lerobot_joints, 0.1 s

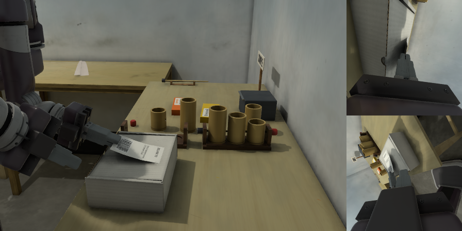R joints 20 35 29 92 -112 -50 120, 480 -177 951, 24 67 -71, -22 -67 -71, 0. L joints -49 35 64 77 63 -68 -94, 462 4 903, 92 19 -34, 34 7 94, 0. Torso joints 753. Base. Camera 817 -589 1232, -31 88 -37, 94 33 0
{"right_j1.pos": 20.4, "right_j2.pos": 35.5, "right_j3.pos": 28.6, "right_j4.pos": 92.4, "right_j5.pos": -112.5, "right_j6.pos": -50.0, "right_j7.pos": 120.4, "right_grip.pos": 0, "left_j1.pos": -49.2, "left_j2.pos": 35.2, "left_j3.pos": 63.5, "left_j4.pos": 76.7, "left_j5.pos": 62.6, "left_j6.pos": -67.9, "left_j7.pos": -94.4, "left_grip.pos": 0, "t1.pos": 753.0, "forward.pos": 0.0, "left.pos": 0.0, "turn_left.pos": 0.0}

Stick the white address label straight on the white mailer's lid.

{"right_j1.pos": 20.4, "right_j2.pos": 35.5, "right_j3.pos": 28.6, "right_j4.pos": 92.4, "right_j5.pos": -112.5, "right_j6.pos": -50.0, "right_j7.pos": 120.4, "right_grip.pos": 0, "left_j1.pos": -49.7, "left_j2.pos": 37.1, "left_j3.pos": 63.7, "left_j4.pos": 75.4, "left_j5.pos": 62.7, "left_j6.pos": -68.1, "left_j7.pos": -93.6, "left_grip.pos": 0, "t1.pos": 753.0, "forward.pos": 0.0, "left.pos": 0.1, "turn_left.pos": 0.0}
